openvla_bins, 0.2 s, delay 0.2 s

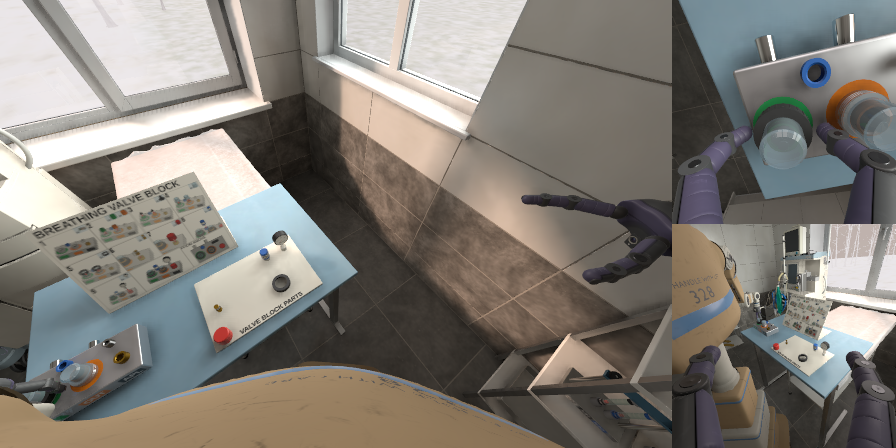R 322 11 322, -98 7 19, 8 -70 71, 126, tips 0 -74 146, 0 74 147. L -697 404 519, 0 62 78, 91 -33 26, 66, tips 0 42 146, 0 -41 147. Base. Camera 729, 0 -62 -78

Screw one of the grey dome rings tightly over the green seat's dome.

128 128 128 128 128 128 255 128 128 128 128 128 128 128 128 128 128 128 128 83 128 125 128 128 130 128 128 128 128
